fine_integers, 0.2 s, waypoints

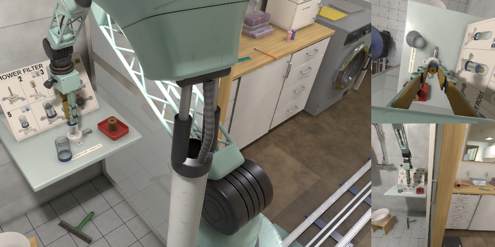R 922 16 133, 0 0 -100, 100 6 0, 34. Base. Camera -251 454 1116, 55 -53 -64, -65 -75 7
92180,1599,13289,21487,22904,15,3370,0,0,0

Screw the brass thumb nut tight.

92174,1602,13355,17065,26365,21,3374,1,-2,0
